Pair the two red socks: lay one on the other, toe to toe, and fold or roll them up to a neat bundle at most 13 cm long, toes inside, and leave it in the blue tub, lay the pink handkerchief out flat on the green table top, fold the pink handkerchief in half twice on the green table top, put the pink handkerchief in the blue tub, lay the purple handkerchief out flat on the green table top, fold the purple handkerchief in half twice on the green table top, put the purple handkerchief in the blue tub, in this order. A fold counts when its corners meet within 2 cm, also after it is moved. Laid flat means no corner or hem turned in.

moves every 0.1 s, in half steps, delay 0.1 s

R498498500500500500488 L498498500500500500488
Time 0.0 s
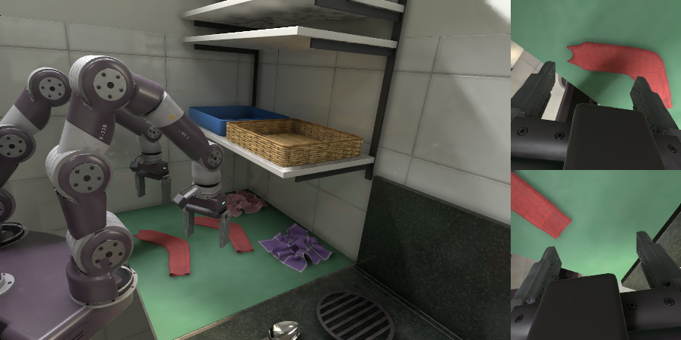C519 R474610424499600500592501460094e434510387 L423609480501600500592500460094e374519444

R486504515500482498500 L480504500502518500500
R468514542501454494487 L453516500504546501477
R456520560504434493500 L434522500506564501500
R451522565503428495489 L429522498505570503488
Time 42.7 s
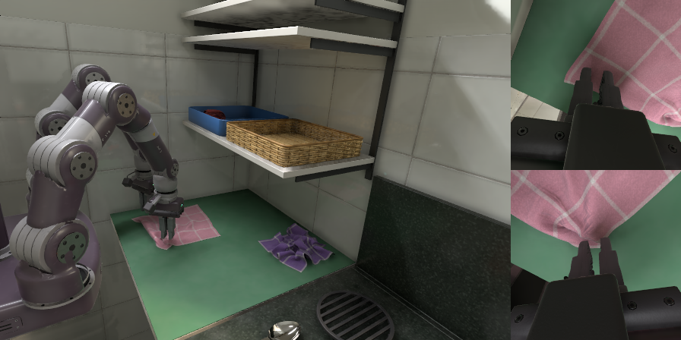C519 R440633463500600500600500498013e423524420 L411632505500600500592500460013e382516480

R536484520500460498500 L537484518500426500500
R540486523500456498506 L534486532500426500506
R542490524500454500500 L530490541500426500500
R541492526500454500506 L526492549502426500506
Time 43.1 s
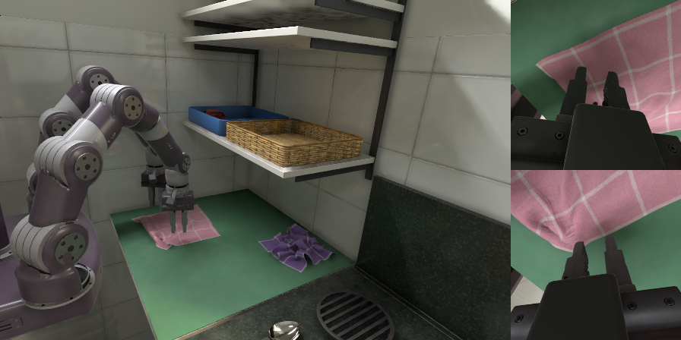C519 R448630468500600500596500529024e427526422 L418628511500600499599501513024e385518483

R544492524500452498500 L525492553502426498500
R533492518500462498500 L518494541502444498500
R515496507 L508496518500472500500
hold
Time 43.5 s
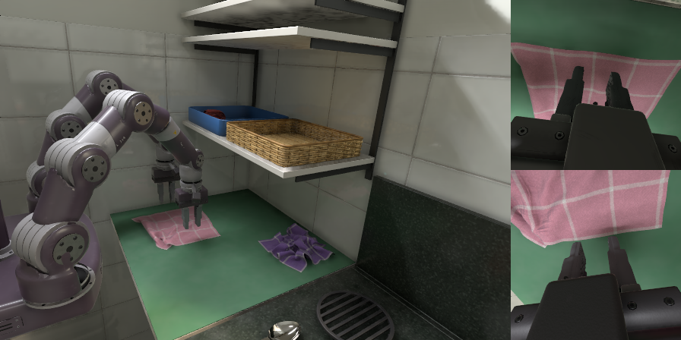C519 R456628473500600500583500556030e431528424 L423627521500600499583500555030e387521488

L498498498
L498500498502502498500
R500500498
hold
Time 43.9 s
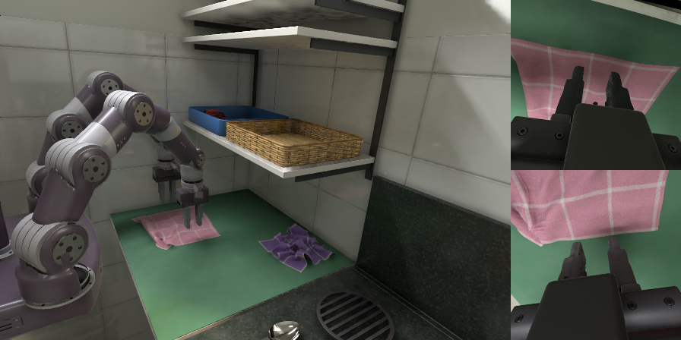C519 R455628473500600500583500555030e431528424 L423627521500600500583500556030e387521488

R500498498500498500500
hold
hold
hold
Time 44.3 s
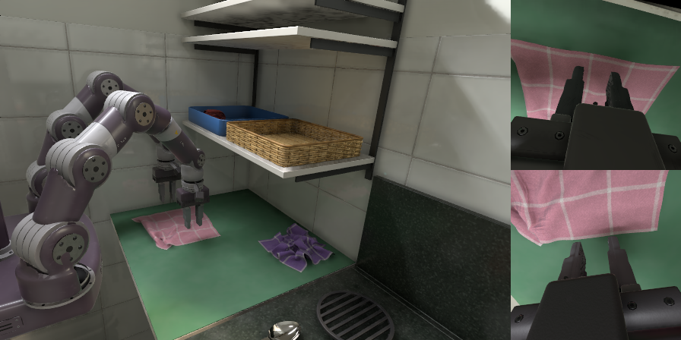C519 R456628473500600500583500556030e431528424 L423627521500600500583500556030e387521488

hold
R497498497 L501498496
hold
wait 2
R465510482500500500490 L471508473500500500490
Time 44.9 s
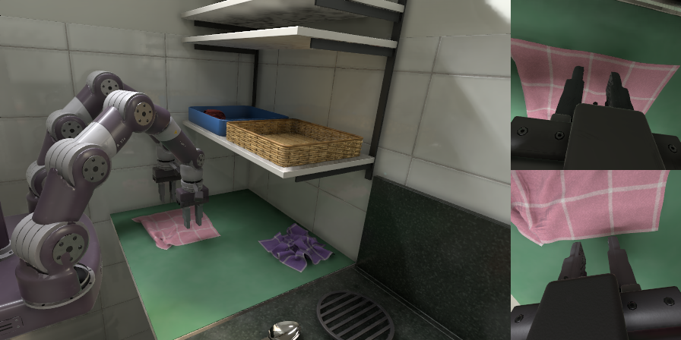C519 R455628473500600500583500556030e430528424 L423627520500600500583500556030e387521487

R432522466500500500480 L442520446500500500480
R413524458 L428522435
R415524459502500500490e479494493 L430522435500500500490e479482483
R422526462 L435526441
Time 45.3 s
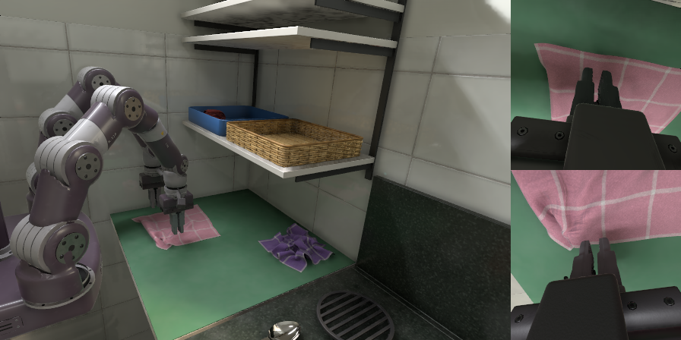C519 R440633465500600500583500556000e423525421 L410632508501600500583499556000e382517483

R433528469 L444528449
R458532478 L464530467
R482532490 L485530486
R497528497 L497526495
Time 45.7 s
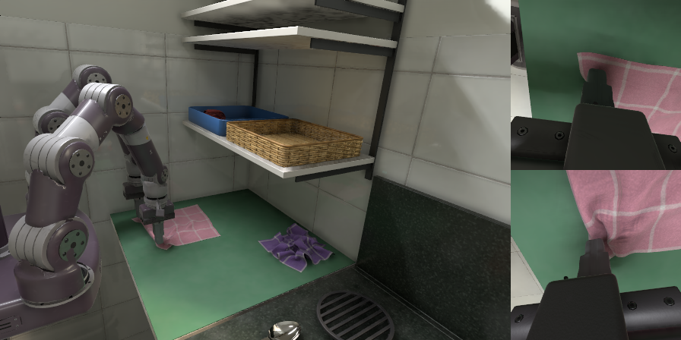C519 R430640460500600500583499556000e419525423 L402639501500600500583500556000e382518483

R498520498 L498520498
R486512489 L491510494
R474508478 L484506490
R468508470 L476506487
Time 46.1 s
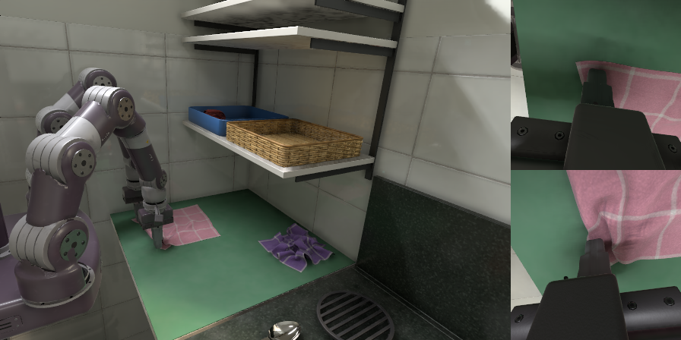C519 R429642459501600501583499556000e419526423 L402641501501600500583499556000e383519484

R464508467 L471506483
R463508465 L469506483
R463508465 L471506483e489504495
R464508467e488498497 L471506483e488504491
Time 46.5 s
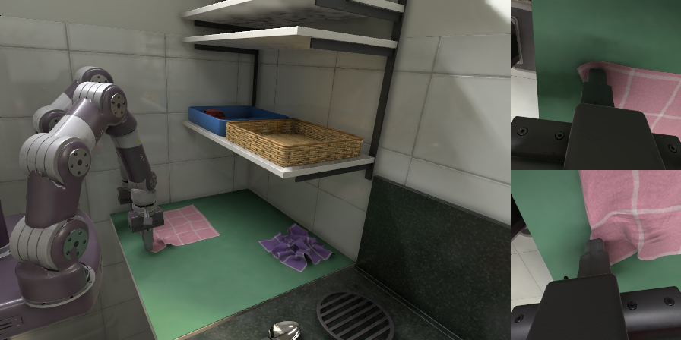C519 R422642454501600502583498556000e415524420 L398641499502600501583498556000e380518483

R466504468e488494499 L473502484
R477488476e492488490 L482486490
R497468493498500502510e498482479 L496466499500500502510e472486471
R535456518 L525458518
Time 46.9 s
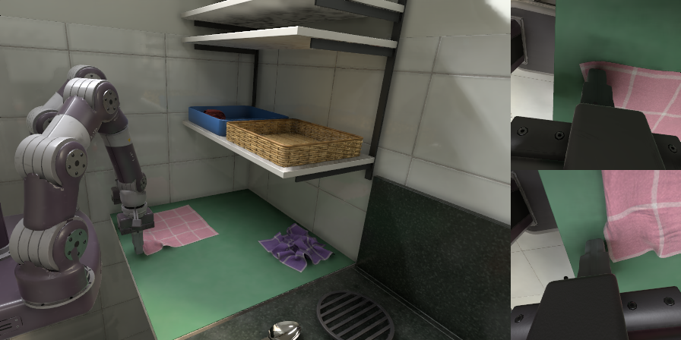C519 R418639451501600501583499556000e413521417 L394638498501600500583499556003e376516479

R566462533498500502520 L549462536500500502517
R587468544 L567468550
R592472549500500500510 L570472553500500500510
R593470549 L570472553
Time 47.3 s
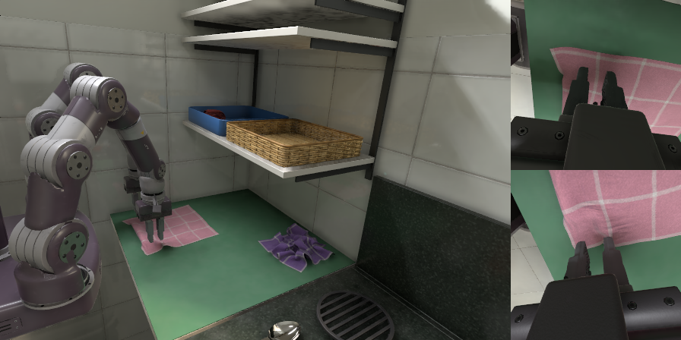C519 R434632460499600500583501556030e420521417 L407631507500600500583500556030e378516480

R585472543 L563474547
R554482526 L539484527
R521492509 L512494509
hold
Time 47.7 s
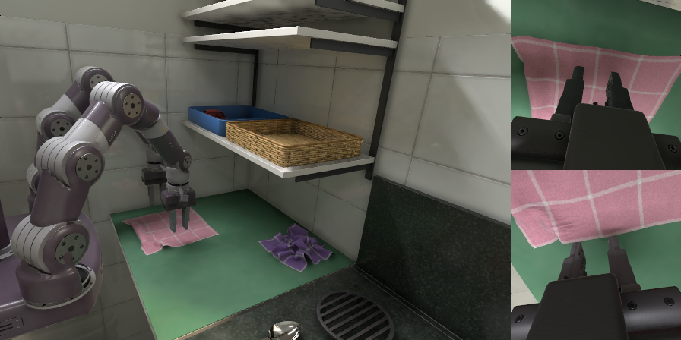C519 R446628466499600500583501556030e426523420 L416627514500600500583500556030e382518483

hold
hold
hold
R500502500
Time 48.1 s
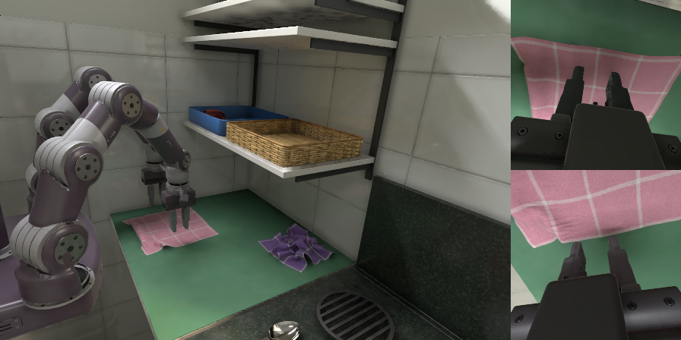C519 R446628466500600500583500556030e425523420 L415627514500600500583500556030e382518483

L500498498
hold
hold
hold
R465516482500500500526
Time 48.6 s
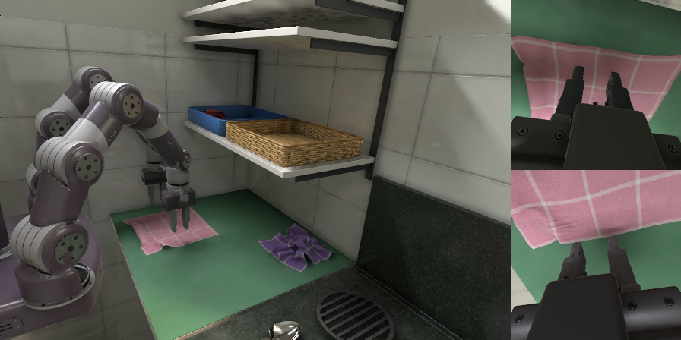C519 R446629466500600500583500556030e426523420 L416627514500600500583500556030e382518483

R434532465500500500538
R434538465
R455536474
R476538487 L500500498
